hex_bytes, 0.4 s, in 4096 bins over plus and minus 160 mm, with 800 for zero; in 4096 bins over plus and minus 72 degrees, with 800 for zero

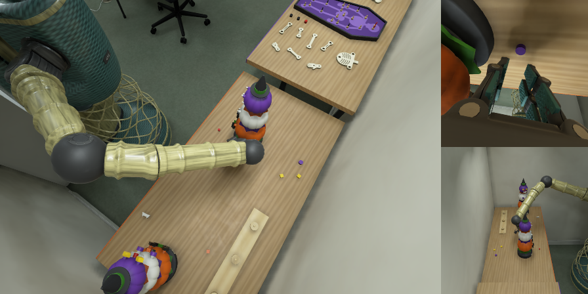R 25 883 366, -32 85 42, -80 0 -60, 31. Base. Camera 947, -1 92 38, 100 1 0

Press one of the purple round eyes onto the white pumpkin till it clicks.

8CA7FF93D800800800BA2800800800
